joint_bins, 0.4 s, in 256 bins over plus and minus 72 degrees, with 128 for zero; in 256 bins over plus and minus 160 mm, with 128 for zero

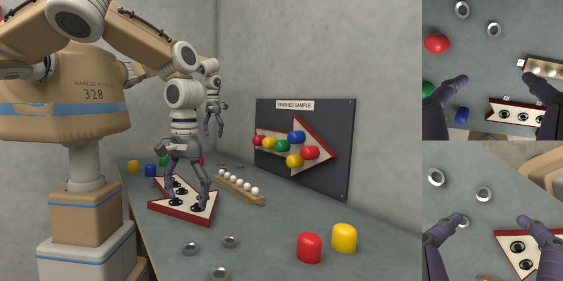R joints 107 23 -127 83 -62 18 -3, 448 -260 126, -1 0 -100, -90 45 1, 76, tips 0 -50 146, 0 42 147. L joints 121 44 -130 96 -70 20 -84, 406 376 189, -1 -1 -100, 75 -67 0, 76, tips 0 50 146, 0 -42 147. Torso joints 555. Base. Camera 606 -811 351, -17 97 -16, 98 17 0

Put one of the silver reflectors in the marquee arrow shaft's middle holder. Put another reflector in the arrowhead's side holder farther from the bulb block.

107 126 130 107 133 122 73 134 128 127 128 128 128 128 101 138 134 95 133 121 132 135 128 130 128 128 128 128 128 128 128 128
